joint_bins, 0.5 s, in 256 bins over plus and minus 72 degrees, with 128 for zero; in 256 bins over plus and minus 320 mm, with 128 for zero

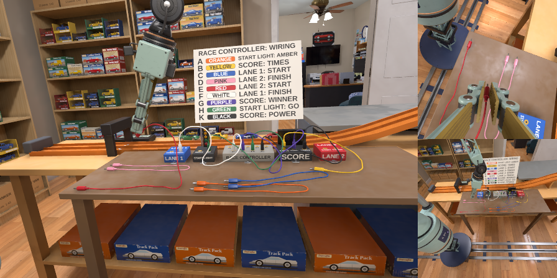R joints -38 35 126 25 39 5, 371 384 173, -39 3 -92, -18 98 11, 11. Torso joints 200. Base. Camera 708 -307 303, -17 95 -25, 99 16 -7

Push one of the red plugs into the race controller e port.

124 126 120 92 101 162 1 128 128 128 128
